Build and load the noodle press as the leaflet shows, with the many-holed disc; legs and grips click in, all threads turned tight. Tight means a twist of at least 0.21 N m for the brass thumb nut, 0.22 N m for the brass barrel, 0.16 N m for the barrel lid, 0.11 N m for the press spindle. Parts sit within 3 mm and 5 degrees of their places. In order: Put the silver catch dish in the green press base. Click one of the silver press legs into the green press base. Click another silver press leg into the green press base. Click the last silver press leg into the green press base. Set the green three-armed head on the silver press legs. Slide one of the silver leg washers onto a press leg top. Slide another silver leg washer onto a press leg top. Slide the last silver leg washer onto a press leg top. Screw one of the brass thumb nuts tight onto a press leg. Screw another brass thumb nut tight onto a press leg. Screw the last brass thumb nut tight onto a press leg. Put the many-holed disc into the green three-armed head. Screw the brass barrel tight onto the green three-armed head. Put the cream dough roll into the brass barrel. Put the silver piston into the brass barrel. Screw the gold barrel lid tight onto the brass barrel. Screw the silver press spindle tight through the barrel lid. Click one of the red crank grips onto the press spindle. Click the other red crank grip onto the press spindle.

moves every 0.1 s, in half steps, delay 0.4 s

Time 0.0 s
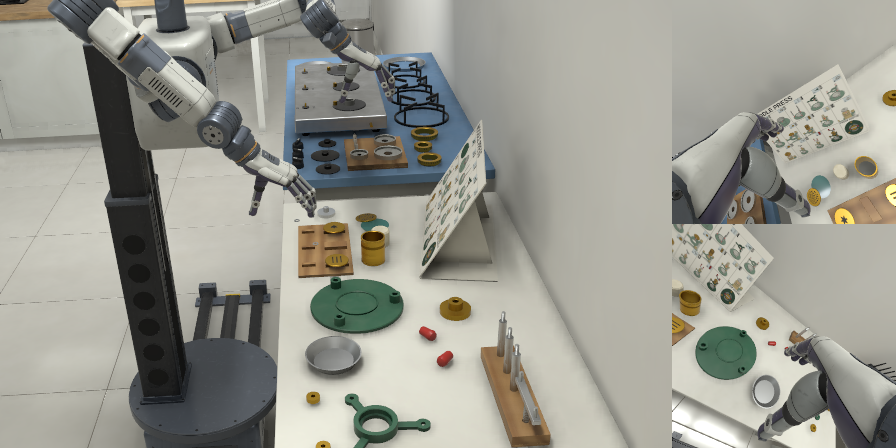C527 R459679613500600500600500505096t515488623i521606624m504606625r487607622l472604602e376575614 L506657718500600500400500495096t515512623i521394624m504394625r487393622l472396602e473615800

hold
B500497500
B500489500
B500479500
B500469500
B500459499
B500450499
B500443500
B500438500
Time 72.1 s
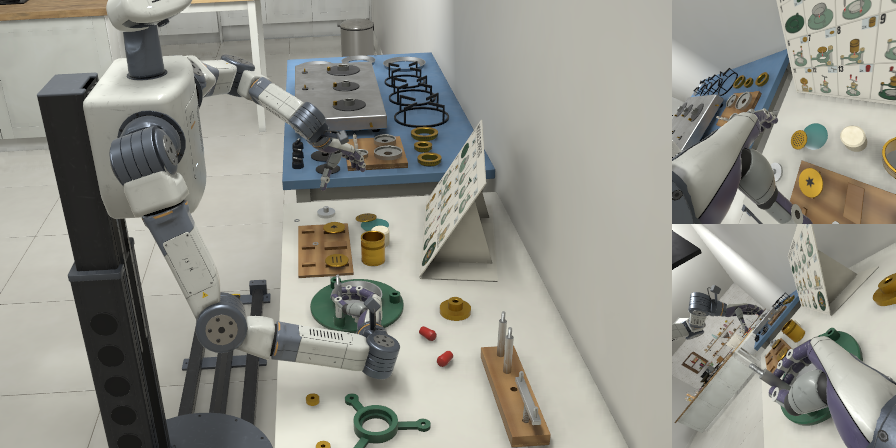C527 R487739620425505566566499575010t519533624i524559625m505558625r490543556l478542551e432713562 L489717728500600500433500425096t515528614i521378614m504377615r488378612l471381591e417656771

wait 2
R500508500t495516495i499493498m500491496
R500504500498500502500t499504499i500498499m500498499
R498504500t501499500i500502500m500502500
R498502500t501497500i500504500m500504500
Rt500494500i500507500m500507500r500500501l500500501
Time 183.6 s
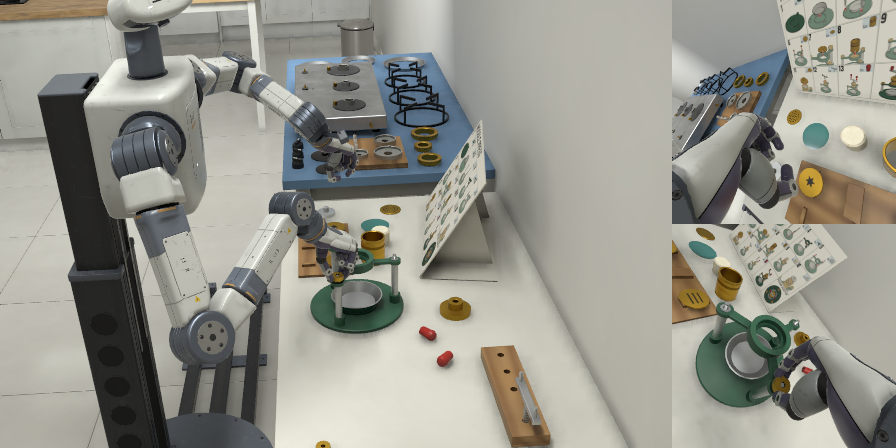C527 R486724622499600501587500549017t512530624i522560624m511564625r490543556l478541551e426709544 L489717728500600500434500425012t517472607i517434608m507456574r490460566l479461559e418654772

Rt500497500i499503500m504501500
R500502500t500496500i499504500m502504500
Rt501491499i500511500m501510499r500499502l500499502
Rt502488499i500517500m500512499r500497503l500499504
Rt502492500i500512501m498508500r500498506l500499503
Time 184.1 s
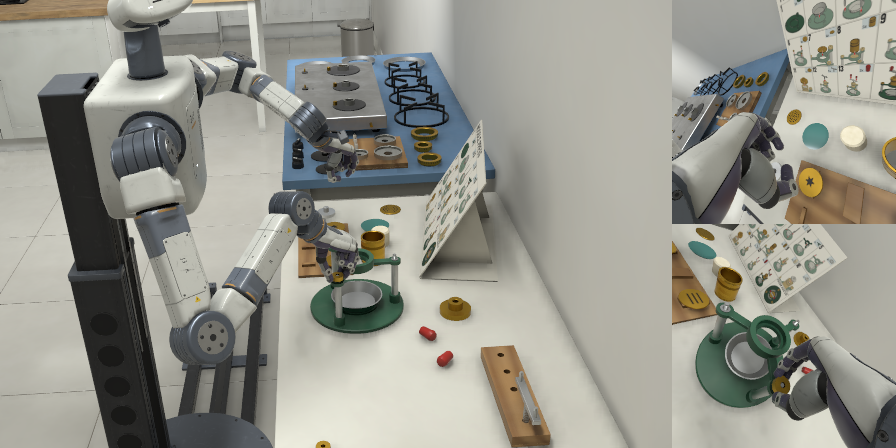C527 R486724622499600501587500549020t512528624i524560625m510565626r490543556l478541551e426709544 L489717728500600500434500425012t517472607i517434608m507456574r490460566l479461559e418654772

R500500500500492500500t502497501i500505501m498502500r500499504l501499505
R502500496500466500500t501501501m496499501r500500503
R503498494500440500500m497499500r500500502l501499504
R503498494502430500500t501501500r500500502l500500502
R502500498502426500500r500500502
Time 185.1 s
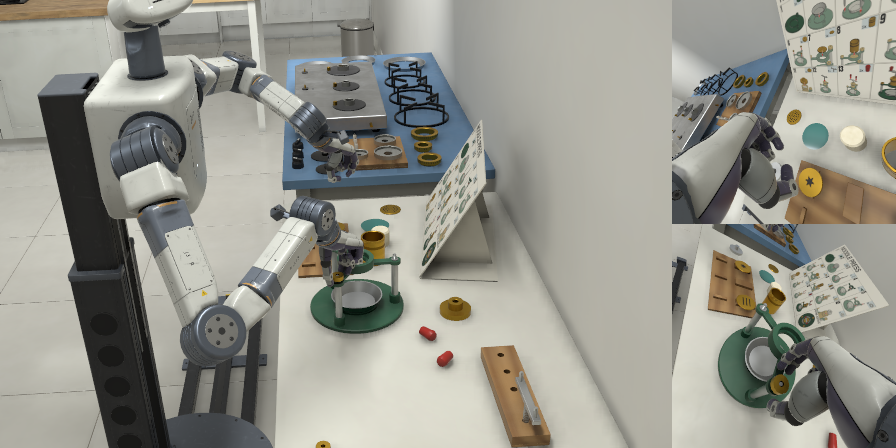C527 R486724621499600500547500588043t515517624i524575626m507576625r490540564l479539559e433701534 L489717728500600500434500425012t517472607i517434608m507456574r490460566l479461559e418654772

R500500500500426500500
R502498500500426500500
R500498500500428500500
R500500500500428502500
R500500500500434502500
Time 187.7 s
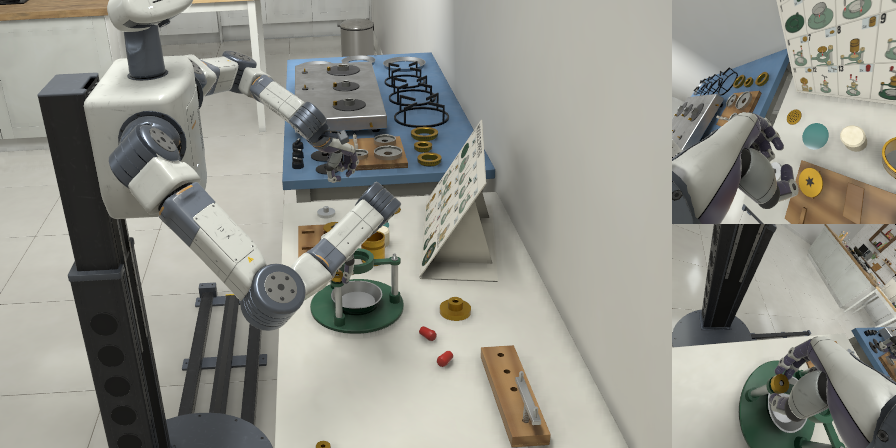C527 R486724621499600499426500567026t515525624i524565626m507566625r490540566l479539560e460688544 L489717728500600500434500425012t517472607i517434608m507456574r490460566l479461559e418654772

Rt504537482i496477491m499480490l501500497
R500500500500510500500t505539480i496476490m499479490r500500497
R500500500500524500500t503536483i496478491m500481491r500500497l501501497
R502498502500534500500t502538481i497476490m501479490r500500497
R504498502500536500500r500500497l500500498
R504500502500536498500t502538481r500500497l500500498
R504500502500538498500i496479491m499478489l500500498
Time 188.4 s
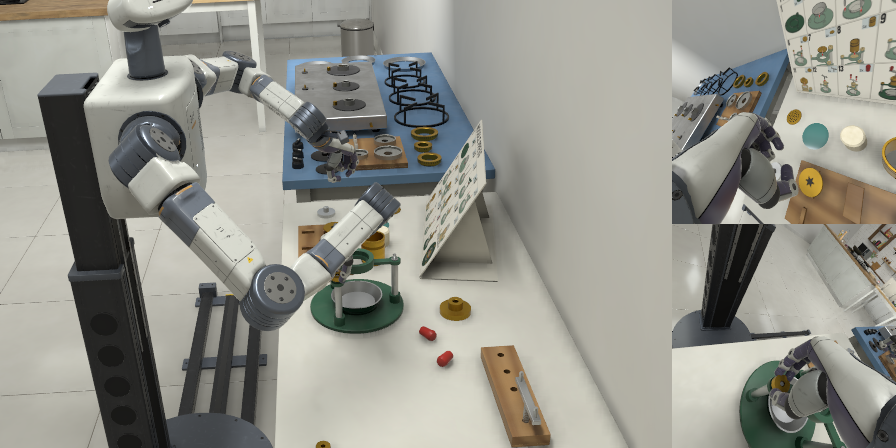C527 R486724620499600499426500567017t517531624i523563626m505563625r490540563l479539557e459688543 L489717728500600500434500425012t517472607i517434608m507456574r490460566l479461559e418654772

R504500502502538498500
R506500503502538498500r499501498l500501498
R508498503500538500500
R506500503500538500500
R508500503500538498500r500501499l500501499
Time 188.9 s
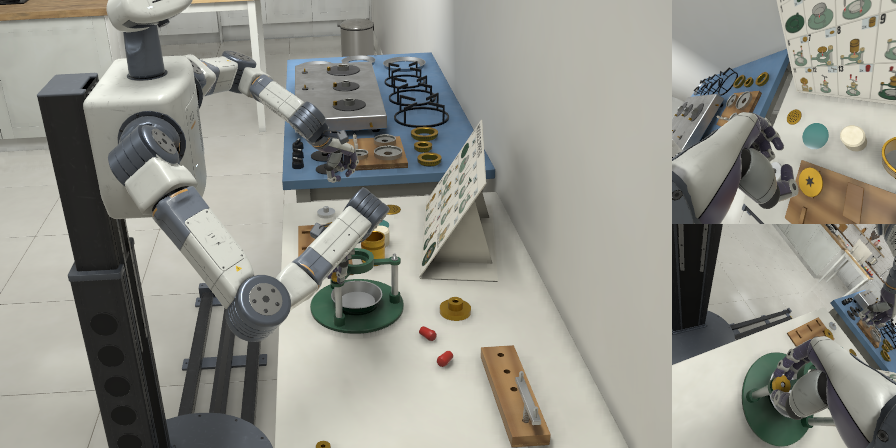C527 R485724620499600499453500588017t514531624i524560625m505564625r491540559l479540554e453690538 L489716728500600500434500425012t517472607i517434608m507456574r490460566l479461559e418654772

R508498503500538498500
R508498503500532498500
R508500503502522498500t509538480r500502499
R510498503502518498500
R510498503500516500500
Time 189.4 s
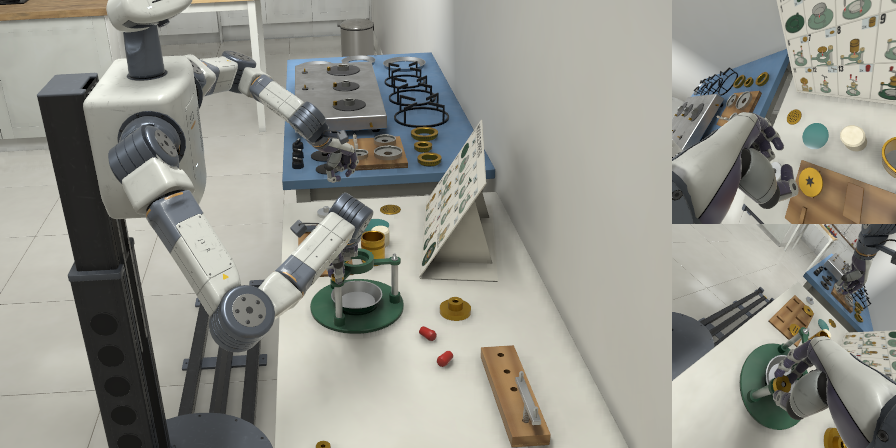C527 R485724620499600500484500599015t511531624i523560625m500562625r490541557l478541552e446692533 L489716728500600500434500425012t517472607i517434608m507456574r490460566l479461559e418654772

R510498503500514500500
R510498501500514498500
R510498501500514498500
R510498501500514498500t511539481i497479491m505479489
R510498501500514498500
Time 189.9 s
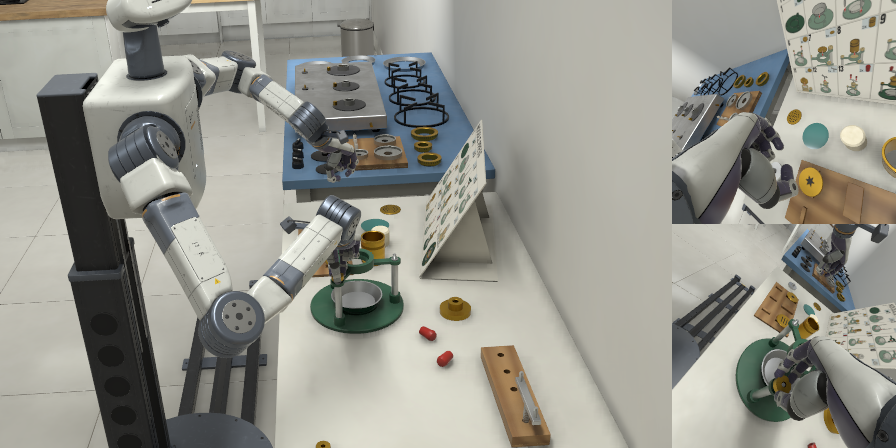C527 R485724621499600501503500600015t510531623i523559625m500562625r490543556l478542551e443693531 L489716728500600500434500425012t517472607i517434608m507456574r490460566l479461559e418654772

R508498501500514498500
R506500501500514500500t511539480i495479490m500479489
R504500500500514500500
R506498501498520498500
R512500499498532498500i501478491m506479489e481514506
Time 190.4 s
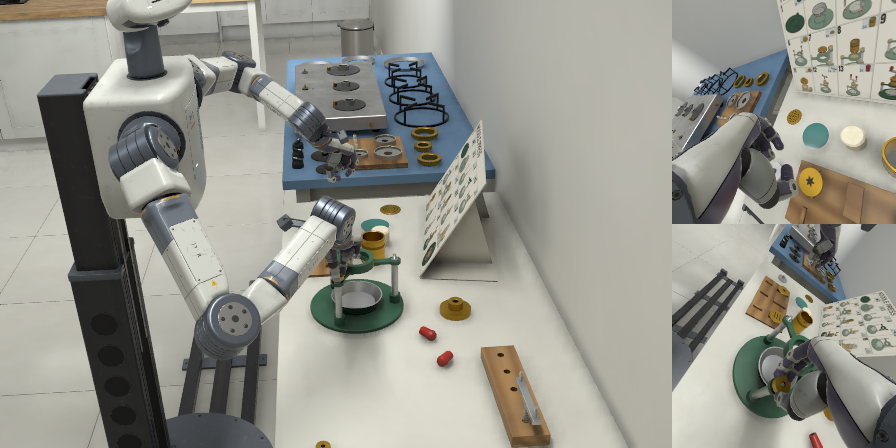C527 R485724621499600501515499599016t510531623i525559625m505563625r490543556l478542551e441694531 L489717728500600500434500425012t517472607i517434608m507456574r490460566l479461559e418654772

R504502500500496500500e502498500
hold
Rt512541480m500479489
Ri497478490m499481490
hold
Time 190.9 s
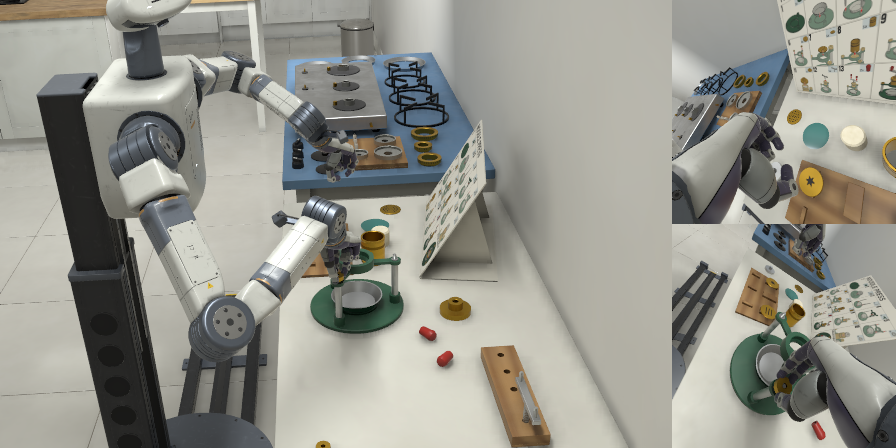C527 R485724621499600501531500595017t508530623i520560625m500561625r490543556l478542551e438696531 L489716728500600500434500425012t517472607i517434608m507456574r490460566l479461559e418654772

R498500502500500500500
Ri491479489
hold
hold
Rt510541479i496477489
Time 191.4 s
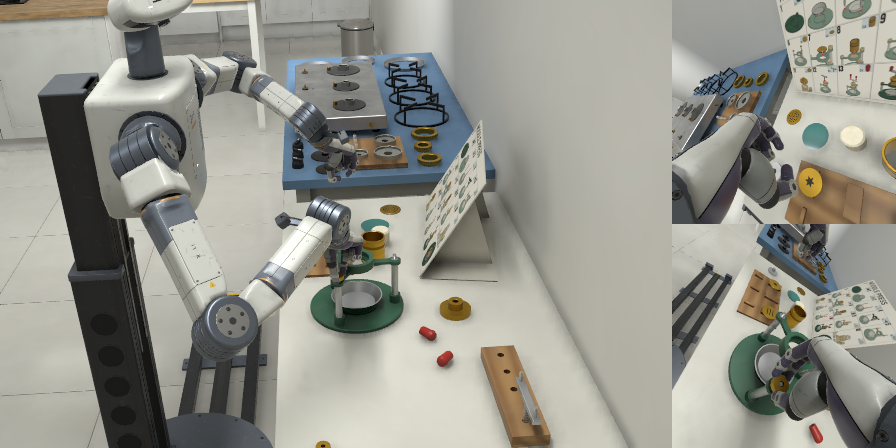C527 R486724621499600501524500597015t514530624i529557625m507563625r490543556l478542551e439695530 L489717728500600500434500425012t517472607i517434608m507456574r490460566l479461559e418654772

Ri499480491
hold
R500500500500500500500
Rt513542479i496480491m496479490
hold
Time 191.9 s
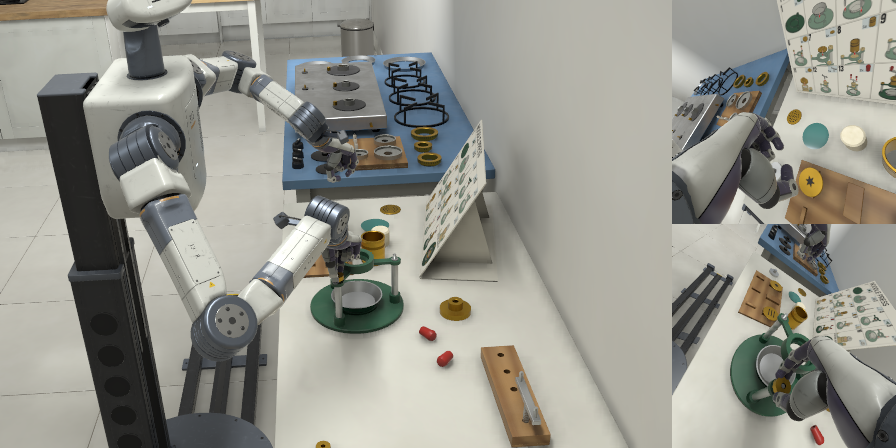C527 R485724621499600501523500597018t511529624i521560625m509563625r490543556l478542551e439695531 L489717728500600500434500425012t517472607i517434608m507456574r490460566l479461559e418654772

hold
hold
hold
Rt512537483i498484493m495481491
Rt505516496i499493498m497492497
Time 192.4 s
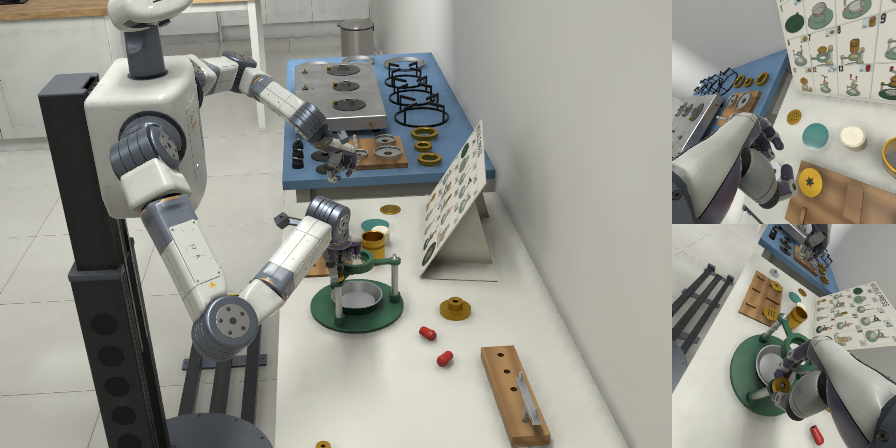C527 R485724621499600501522500597017t513529624i523559625m510564625r490543556l478542551e439695530 L489717728500600500434500425012t517472607i517434608m507456574r490460566l479461559e418654772

Rt500499500i500501500m501500500
Rt499497500i500503500m502503500
Rt500496500i500505500m502504500
Rt501488499i500515500m500513499r500498504l501498502
Rt502489500i501515501m499510500r500499504l501498503
Rt502493500i501511500m497507500r500498507l501498506
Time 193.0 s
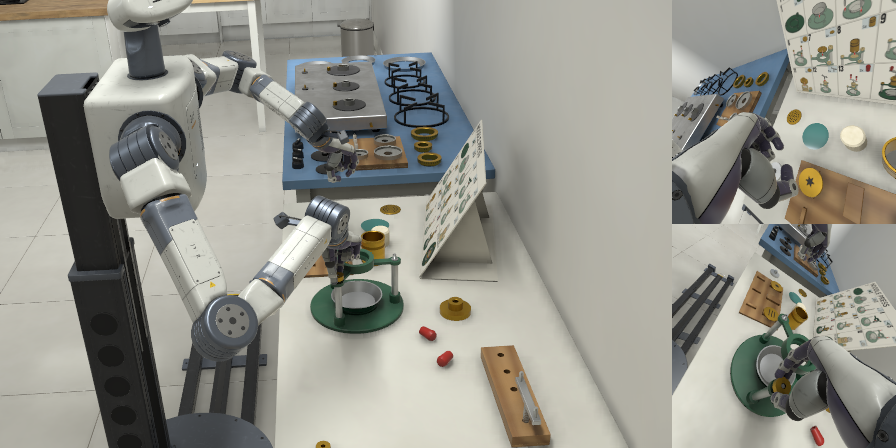C527 R485724621499600501522499597021t513527624i522560625m510565625r490543556l478542551e439695530 L489717728500600500434500425012t517472607i517434608m507456574r490460566l479461559e418654772

Rt501499500i501504500m497500500
Rt501502500m497499500r500500504l500499503
Rr500500502l500500502
Rr500500502l500500502
hold
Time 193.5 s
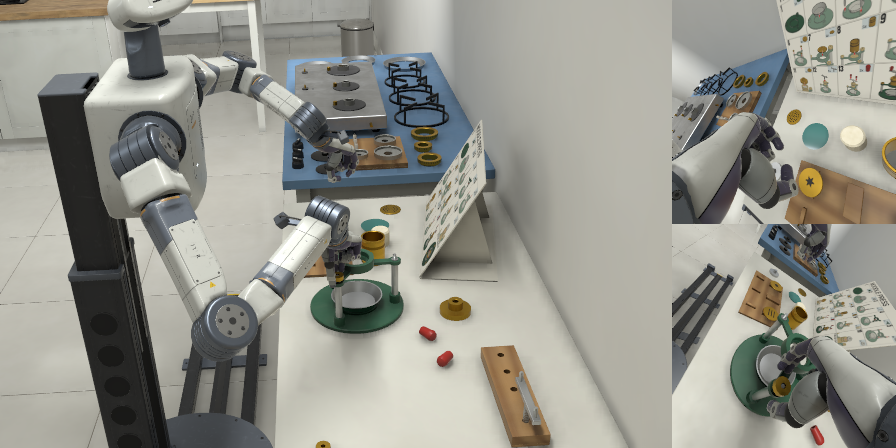C527 R485724621499600501523500597046t514516624i523575625m509577625r490541561l479539556e439695530 L489717728500600500434500425012t517472607i517434608m507456574r490460566l479461559e418654772

Rr500500502
Rr500499501l500500501
R502500500500498500500
R504500498500476502500
R508502497500448502500
R508502497502432500500
R504500498502426500500
R500498500500426500500
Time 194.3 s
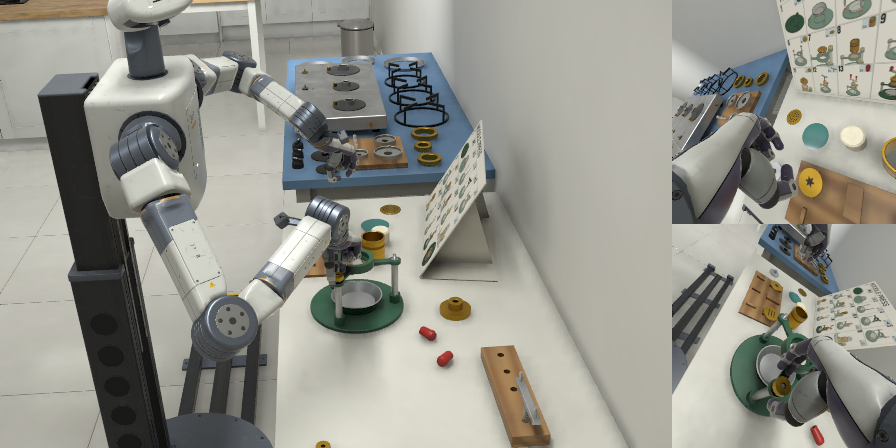C527 R485724621499600501522500597043t515518624i524576625m506576625r490540566l479539560e439695530 L489717728500600500434500425012t517472607i517434608m507456574r490460566l479461559e418654772

R500498500500426500500
R500500502500428500500
R500500502500430500500
R500500500500452500500
R500500500500480500500
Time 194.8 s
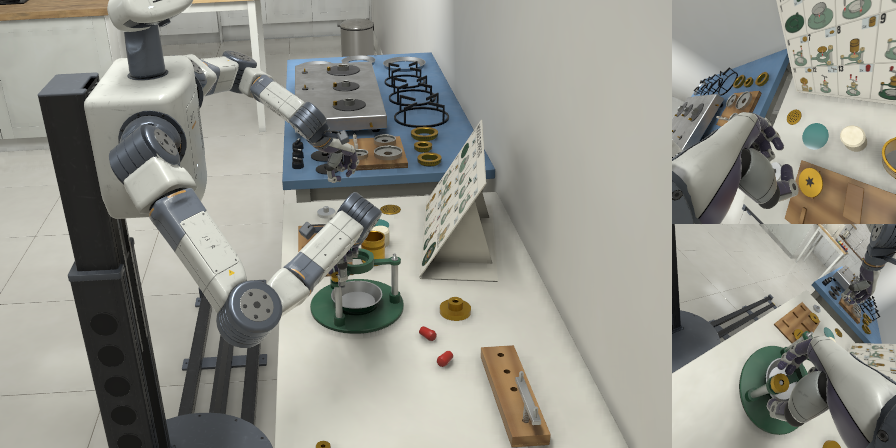C527 R486724621498600500464499593043t515518624i524576625m506576625r490540566l479539560e451690536 L489717728500600500434500425012t517472607i517434608m507456574r490460566l479461559e419654772

hold
hold
hold
R502500500500504500500
R500498500500506500500t500503500i500497500m500496500
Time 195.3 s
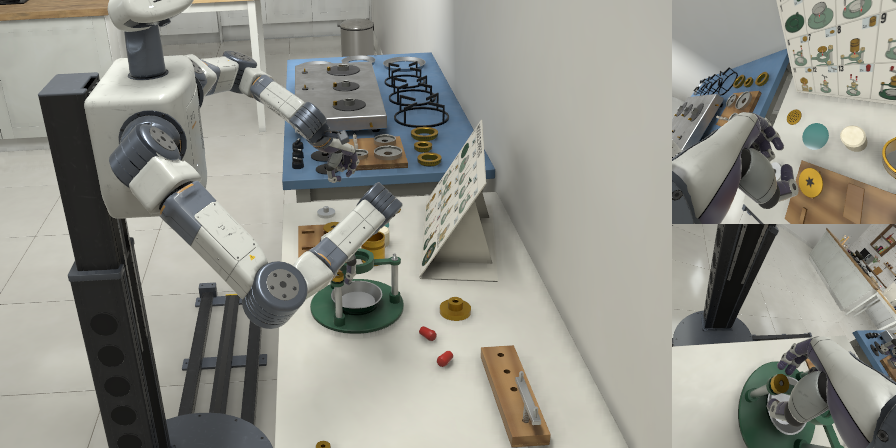C527 R486724621498600500424499565043t515518624i524576625m506576625r490540566l479539560e460687544 L489717728500600500434500425012t517472607i517434608m507456574r490460566l479461559e419654772

Rt500505500i500496500m500495500
R500498498500502500500i500496500m500495500
Rt500504500i500496500m500495500
Rt500503500i500496500m500495500
Rt500503500i500496500m500495500
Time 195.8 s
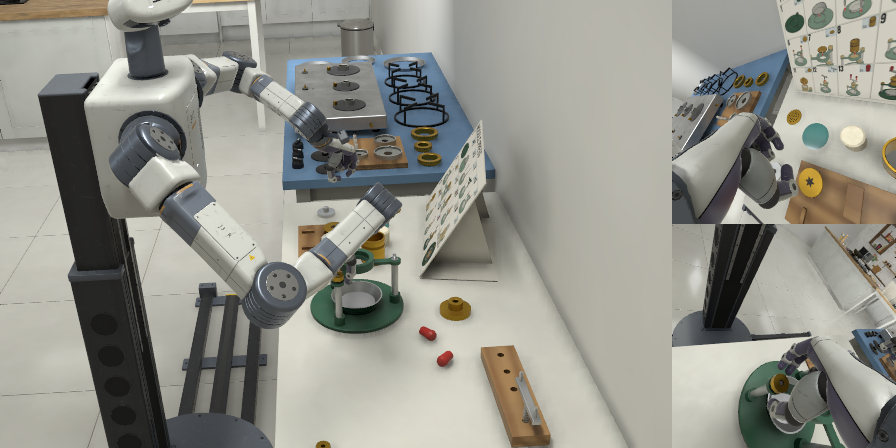C527 R486724621498600500425499566042t515518624i524575625m506575625r490540566l479539560e460687544 L489717728500600500434500425012t517472607i517434608m507456574r490460566l479461559e418654772

Rt500503500i500496500m500495500
Rt500503500i500496500m500495500
Rt500504500i500496500m500500499
Rt500504500i500496500m500501499
Rt500498500i500495500
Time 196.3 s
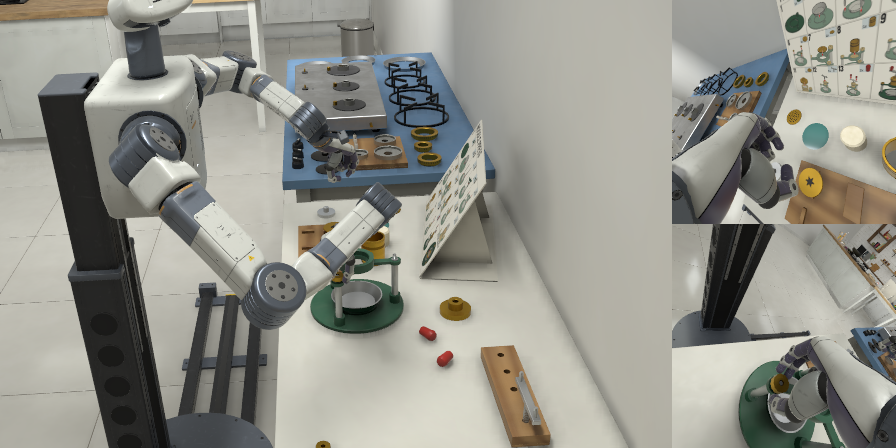C527 R486724621498600500426499567029t515524624i524568625m506567625r490540566l479539560e460687544 L489717728500600500434500425012t517472607i517434608m507456574r490460566l479461559e418654772

Rt501510497i499495498m500492498r500500499l500500499
Rt502524492i498488496m499486495r500500497l501500497
Rt504536485i497482493m499480492
R502500500500502500500t504536483i497481493m499480491r500500497
R502500500500512500500t502528488i498485494m499484493r500500497l501500497
R500500500500526500500t502529487m498483492
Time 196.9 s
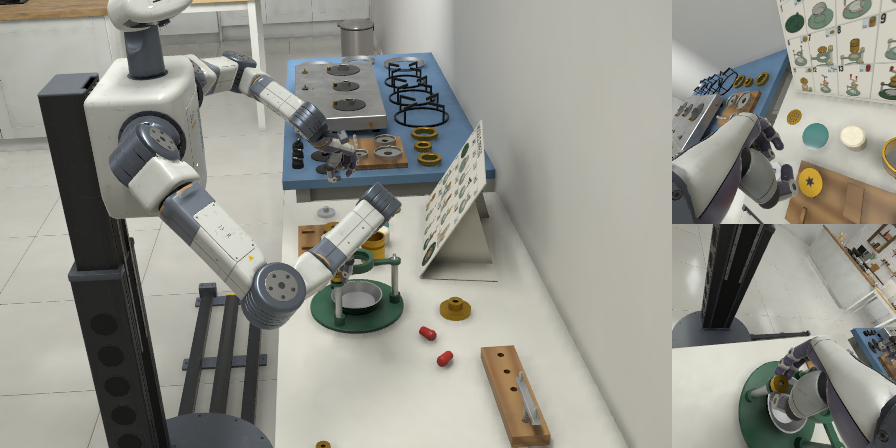C527 R486724621498600500426499567022t515528624i524564626m507566625r490540566l478539560e460687544 L489717728500600500434500425012t517472607i517434608m507456574r490460566l479461559e418654772

R500500500500536500500t503533485i497483493m498481491r500500497
R502500502500538500500t505536482i497482493m499479490r500500497l500500498
R502500502500536500500t507536482l500500498
R502500502500536500500r500501498
R500500502500530500500t509535483m500479490l500501498
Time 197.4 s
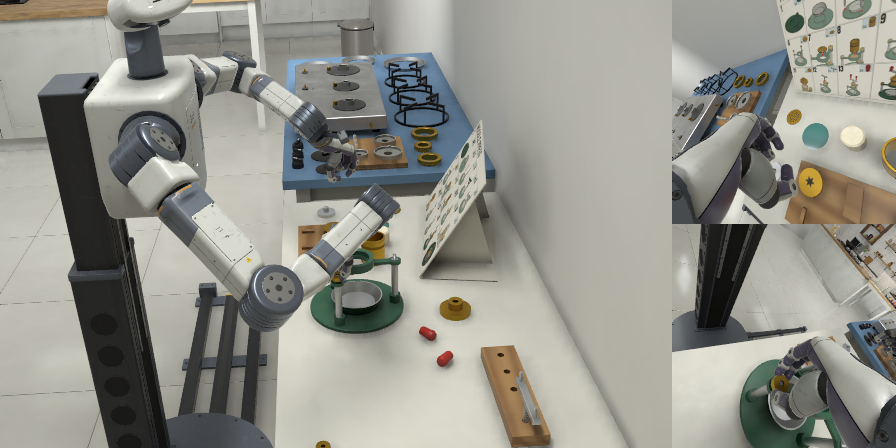C527 R486724620498600500432499574018t515531623i524562625m506565625r490540561l479539555e458688542 L489717728500600500434500425012t517472607i517434608m507456574r490460566l479461559e418654772

R500500502500520500500
R502500504500514500500t511535483i494483493r499501499
R502500502500512500500
R502500502500512498500t513536482m499479489r499501499l500501499
R504500502500514498500
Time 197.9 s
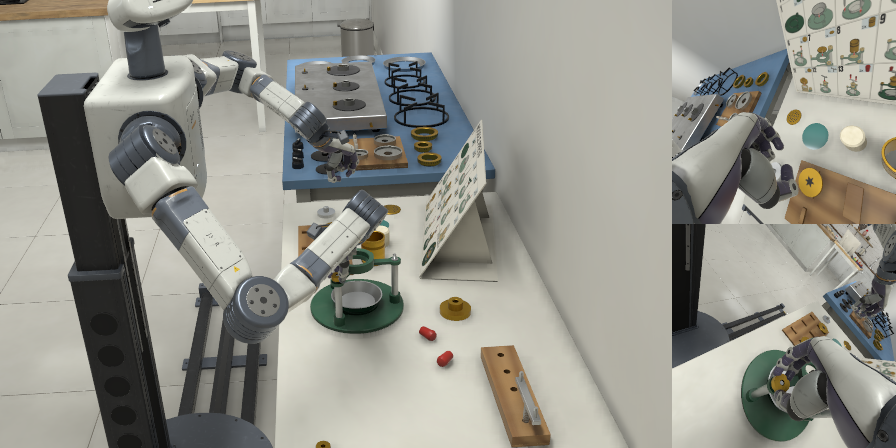C527 R486724620498600500459499591015t510532623i526561624m505564625r491540558l479539553e452690536 L489717728500600500434500425012t517472607i517434608m507456574r490460566l479461559e418654772

R504500504500514500500t516536482r500501499
R502500502500496500500
hold
R502500502i496482492r500501499l500501500
hold
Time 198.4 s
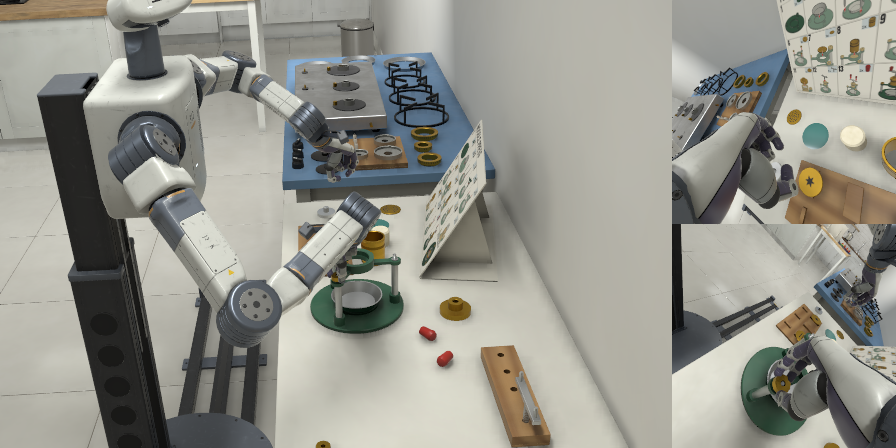C527 R486724620498600500468499595015t508532622i525561624m502563625r490541557l479541551e450690534 L489717728500600500434500425012t517472607i517434608m507456574r490460566l479461559e418654772

hold
Rt511525490i497488495m505486493
R502500502500504500500t503506499i499497499m502497499
Rt500499500i500502500m499501500
Rt500497500i500503500m498503500
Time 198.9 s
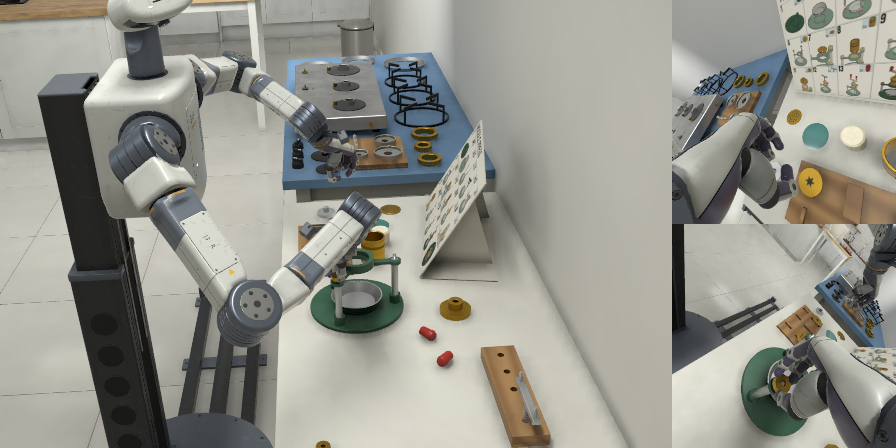C527 R486724620498600500467499594015t510532623i524561624m499562624r490543556l478542551e450690534 L489717728500600500434500425012t517472607i517434608m507456574r490460566l479461559e418654772

Rt501492500i500507500m498506500r500499501l500499501
R502498500t504489500i500510500m502512500r500498504l501497503
R500494500t505491501i499510500m503508501r500499503l500499503
R498488500t504496501i499505501m505504501r500499507l501498506
R498482500l500499504
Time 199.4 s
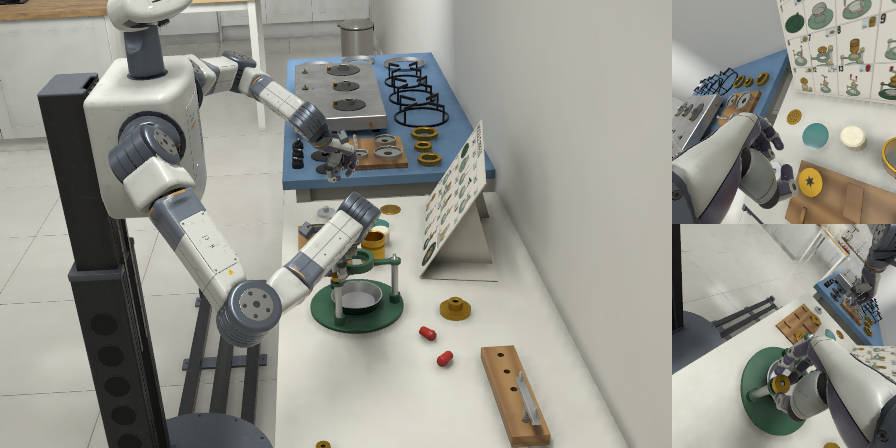C527 R486724620498600500469499595021t509529623i525565625m499564624r490543556l478542551e450690534 L489717728500600500434500425012t517472607i517434608m507456574r490460566l479461559e418654772

R500476496t501499500i500501500m504502500r500500503l500500502
R500462480t501499500i500501500m503502500r500500502l500500502
R496454457r500500502
R492472419l501499502
R492500389500500500500r500500502l501500502
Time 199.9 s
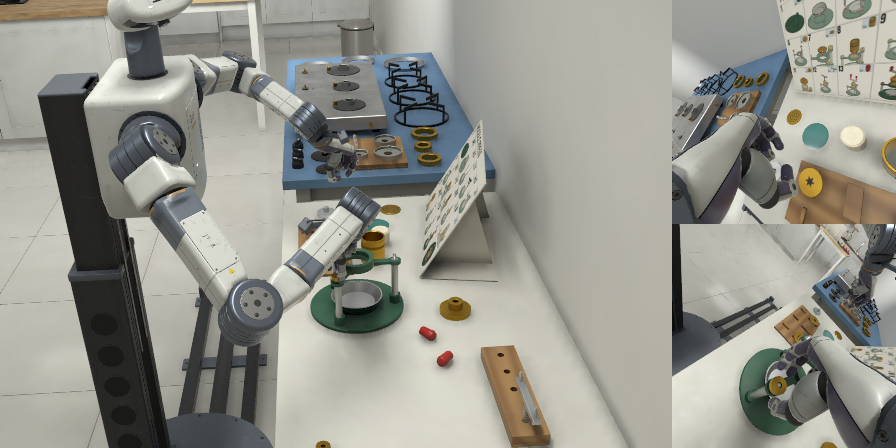C527 R486721620498600500469499595040t514520624i524574625m503573625r490540563l479539556e451689534 L489717728500600500434500425012t517472607i517434608m507456574r490460566l479461559e418654772

R491520374
R490528368
R489534372
R491536372
R491538372498502498500
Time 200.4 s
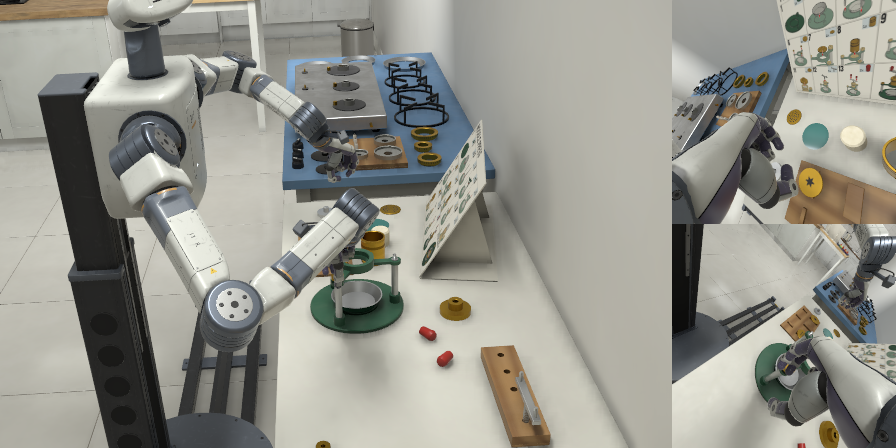C527 R484715601499600500469499595042t515519624i524575625m506575625r490540566l479539559e445683522 L489717728500600500434500425012t517472607i517434608m507456574r490460566l479461559e418654772

R491540372
R489542372
R491542374
R491544376
R492548381
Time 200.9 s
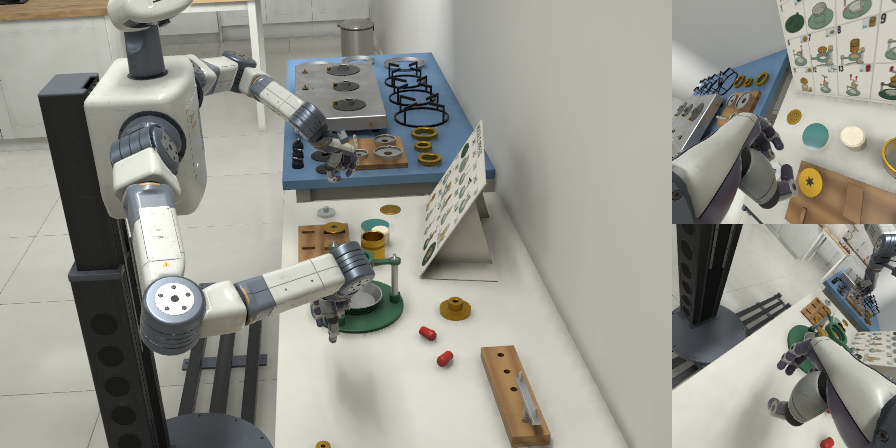C527 R482724566500600500470500595042t515519624i524575625m506575625r490540566l479539560e425670505 L489717728500600500434500425012t517472607i517434608m507456574r490460566l479461559e418654772

R493552399
R493556417
R495560451
R498558482
R500536498
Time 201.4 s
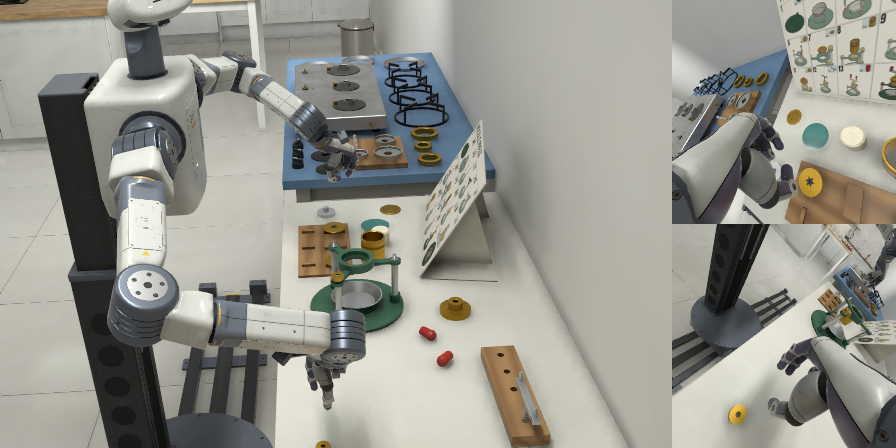C527 R480737533500600500470500595042t515519624i524575625m506575625r490540566l479539560e416661499 L489717728500600500434500425012t517472607i517434608m507456574r490460566l479461559e418654772

hold
hold
hold
R504508500500500498500
R506518501
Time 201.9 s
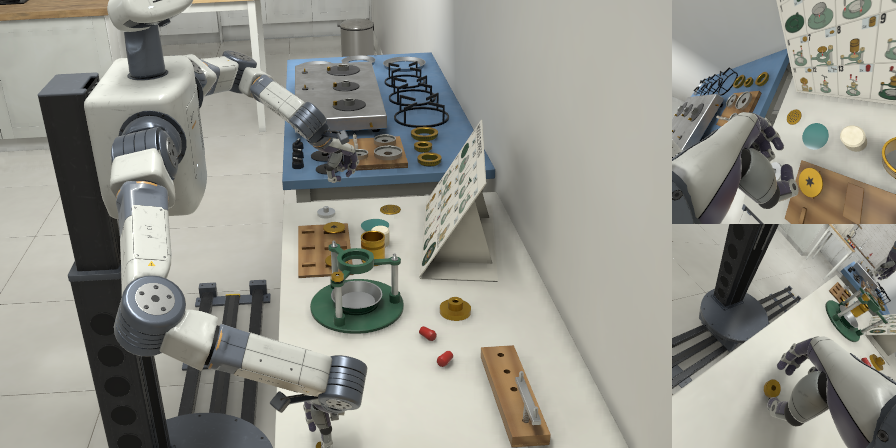C527 R479749523499600500470500595042t515519624i524575625m506575625r490540566l479539560e417668502 L489717728500600500434500425012t517472607i517434608m507456574r490460566l479461559e418654772

R504524500
R502524498
R500520500
R500514500
hold
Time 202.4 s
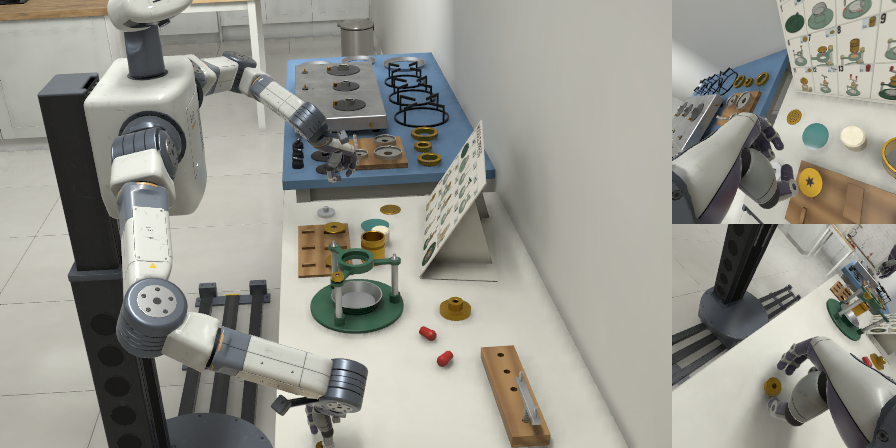C527 R480752523500600500470500595042t515519624i524575625m506575625r490540566l479539560e418669502 L489717728500600500434500425012t517472607i517434608m507456574r490460566l479461559e418654772

hold
Rt500504500i500495500m500495500
hold
Rt500504500i500495500m500495500
Rt500503500i500495500m500495500
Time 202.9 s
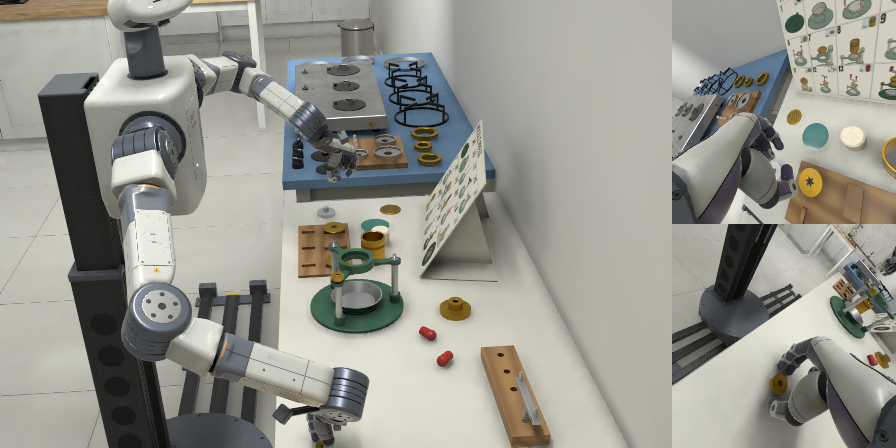C527 R480755523500600500470500595042t515519624i524575625m506575625r490540566l479539560e419672504 L489717728500600500434500425012t517472607i517434608m507456574r490460566l479461559e418654772

Rt500503500i500495500m500495500
Rt500503500i500495500m500495500
Rt500503500i500494500m500495500
Rt500503500i500495500m500495500
Rt500503500i500494500m500495500
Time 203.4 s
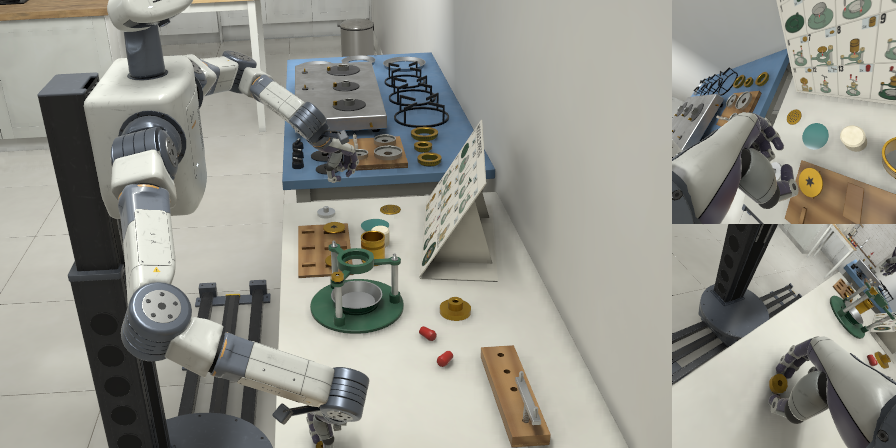C527 R480755523500600500470500595031t515523624i524568626m506568625r490540566l479539560e419672504 L489717728500600500434500425012t517472607i517434608m507456574r490460566l479461559e418654772

Rt500499500i500500499m500495500
Rt500501500i499498499m500499500
Rt500507499i499496499m500498499r500500499l500500499
Rt501513497i499493499m500497498r500500497l500500497
hold
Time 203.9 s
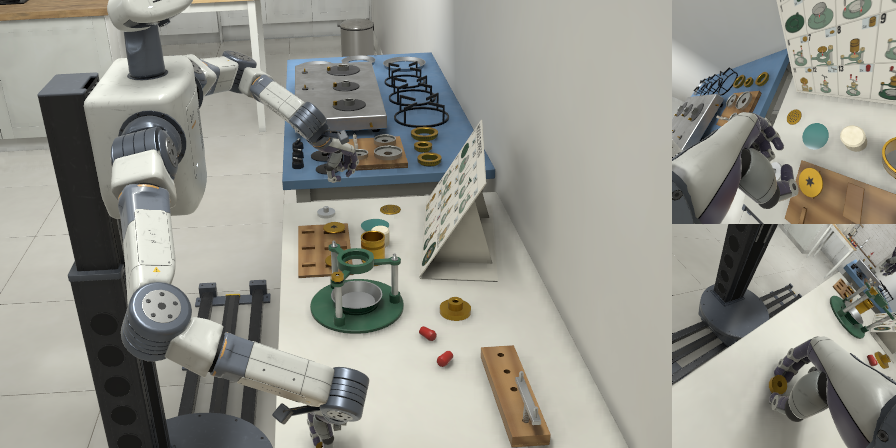C527 R480755523500600500470500595022t515525624i524562626m506561626r490540566l479539560e419672504 L489717728500600500434500425012t517472607i517434608m507456574r490460566l479461559e418654772

Ri499493498m500496498r500500497
Rm500495498r500500497l501501497
Ri499492498
Rt501511498r500500497
Rr500500497l500500498
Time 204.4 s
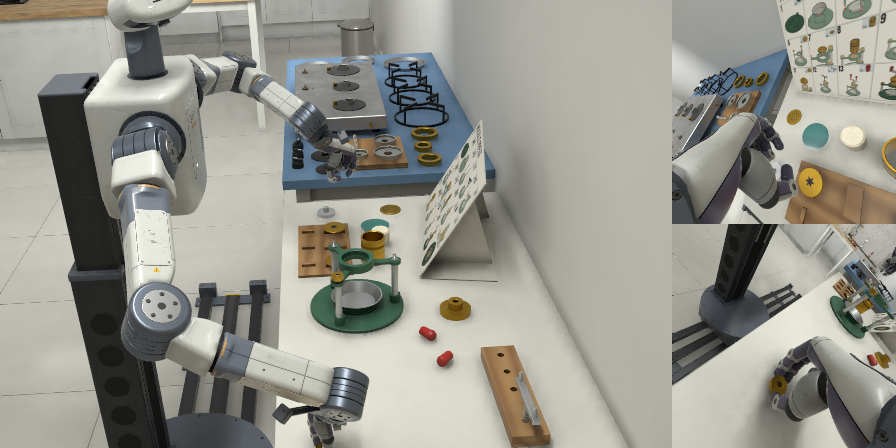C527 R480755523500600500470500595020t515527624i524562626m506560625r490540564l479539557e419672504 L489717728500600500434500425012t517472607i517434608m507456574r490460566l479461559e418654772

R500498500
R500478502t502513497r500501497l500500498e499480490
R503456508l500501498
R513444533500504500500
R519444564500506500500r499501499
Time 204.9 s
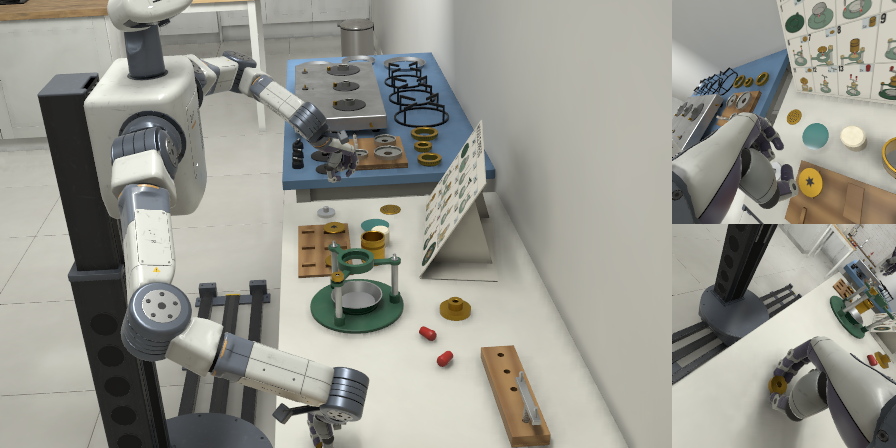C527 R480755523500600500470500595020t515526624i525561626m506560625r490540559l479540554e419672504 L489717728500600500434500425012t517472607i517434608m507456574r490460566l479461559e418654772

R529446589500510500500
R535450606502512500500r499501499l500501499
R538454615502512500500t502514496i498492497r500501499
R538456617500514500500
R538456617500516500500
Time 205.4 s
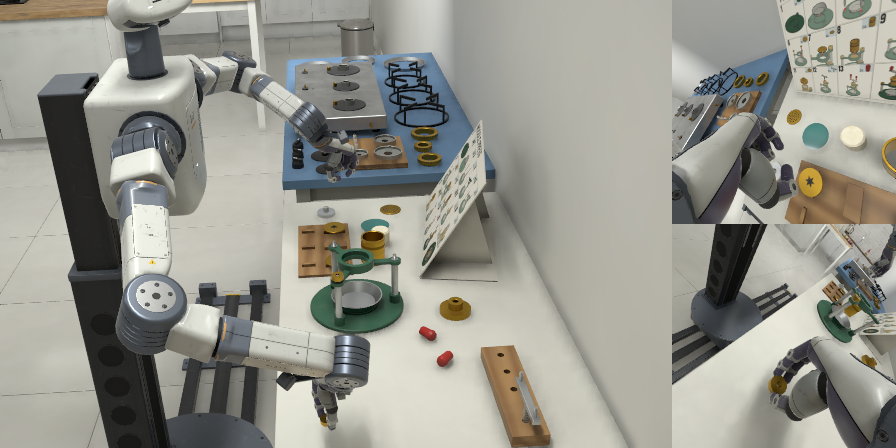C527 R483743533501600499473501596019t515526624i525561626m506560625r490542557l479541552e418666501 L489717728500600500434500425012t517472607i517434608m507456574r490460566l479461559e418654772

R538456617502516500500
R538458619502518500500t502514496i498491497m499495498
R538460619500518498500e558528542
R540460619500518498500t502515496
R540460619502518500500
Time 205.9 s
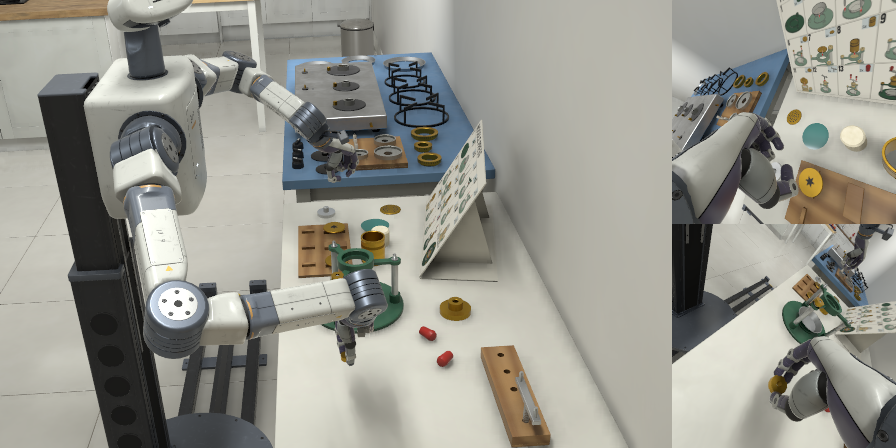C527 R492732561500600499484501599019t515527624i524562626m506560625r490543556l478542551e426673506 L489717728500600500434500425012t517472607i517434608m507456574r490460566l479461559e419654772

R538462619502516500500
R538462621500516500500
R538466619500516500500
R540468621500516498500
R540470619500514498500
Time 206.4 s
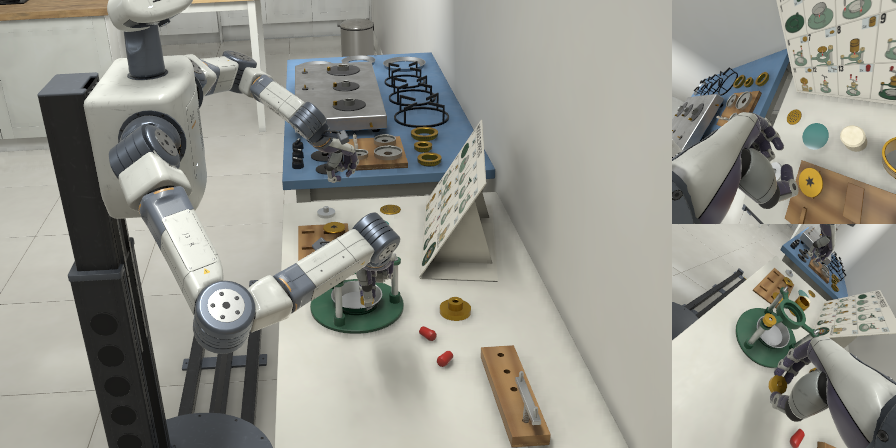C527 R503720596500600500502500600019t515527624i524562626m506560625r490543556l478542551e442681519 L489717728500600500434500425012t517472607i517434608m507456574r490460566l479461559e419654772

R536478612500512498500
R530496598500508498500
R524514577502506500500
R515530546502504500500
R505542515
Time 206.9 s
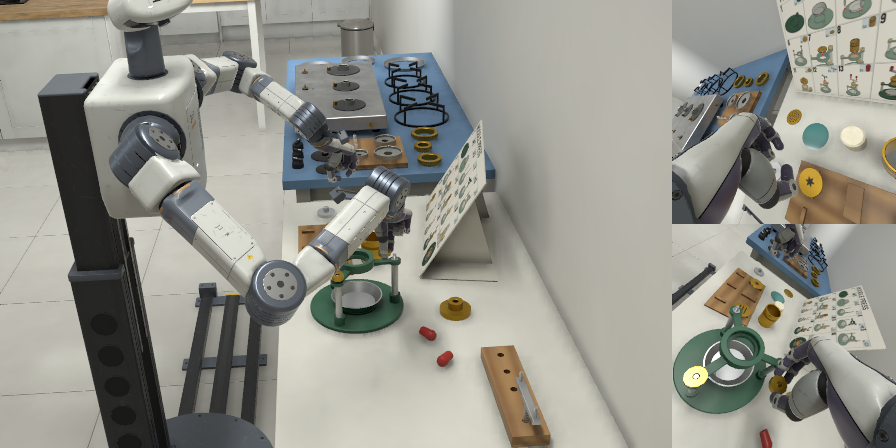C527 R514711629500600499515501599019t515527624i524562626m506560625r490543556l478542551e461685542 L489717728499600500434500425012t517472607i517434608m507456574r490460566l479461559e419654772

R500530500500502498500
hold
hold
hold
hold
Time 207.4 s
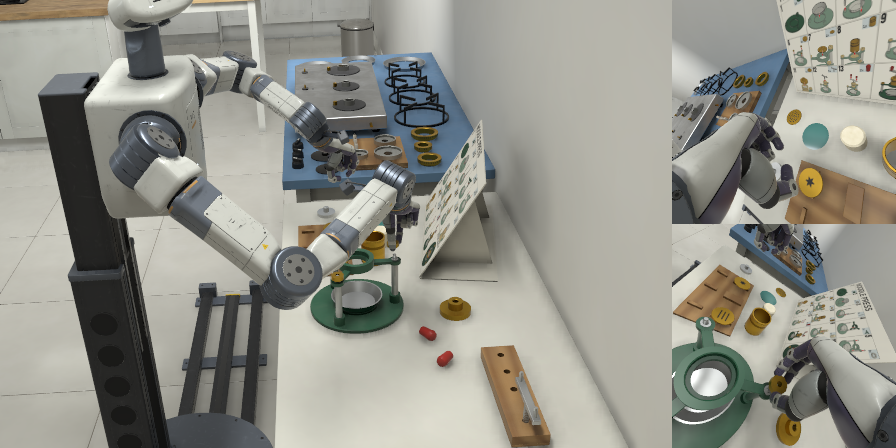C527 R518718643500600500520501598019t515527624i524562626m506560625r490543556l478542551e467687557 L489717728500600500434500425012t517472607i517434608m507456574r490460566l479461559e419654772

R502502500
R504502500t501515496i499490497
R502504500
R500506500
R500508500
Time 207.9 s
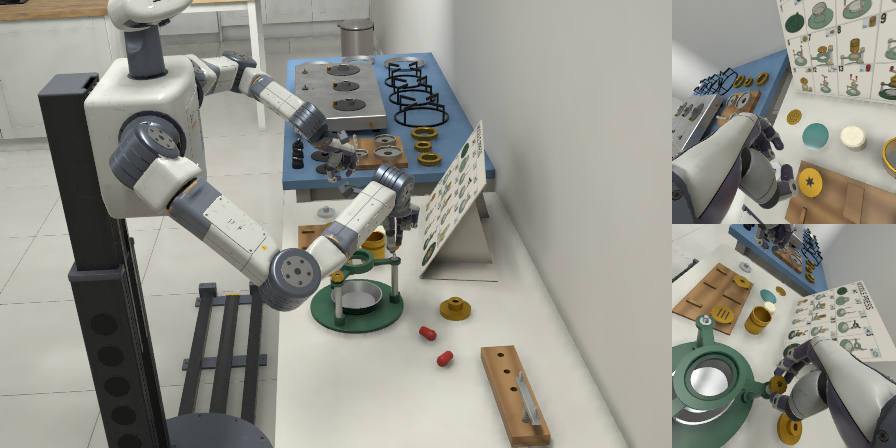C527 R518718643501600500520500598019t515527624i524562626m506560625r490543556l478542551e466687557 L489717728500600500434500425012t517472607i517434608m507456574r490460566l479461559e418654772

R500508500
R500508500
R500508500
R500508500
R500510500
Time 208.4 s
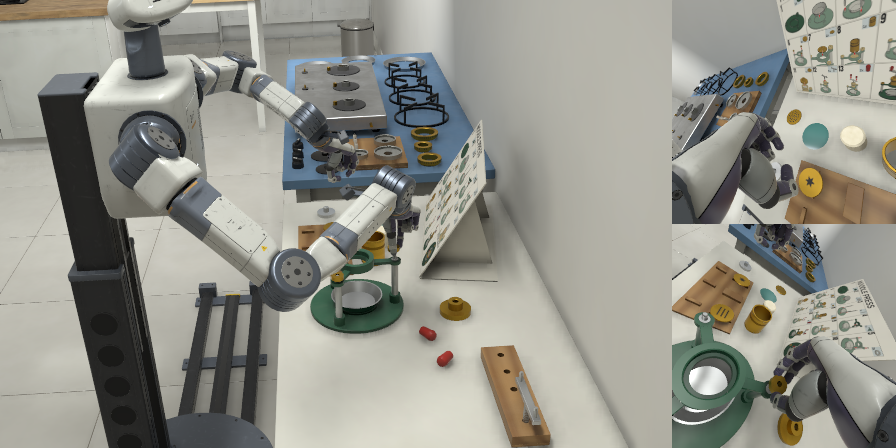C527 R519719643500600500520500598019t515527624i525562626m506560625r490543556l478542551e466688557 L489717728500600500434500425012t517472607i517434608m507456574r490460566l479461559e418654772

R500510500
R498512500
hold
hold
R498500500
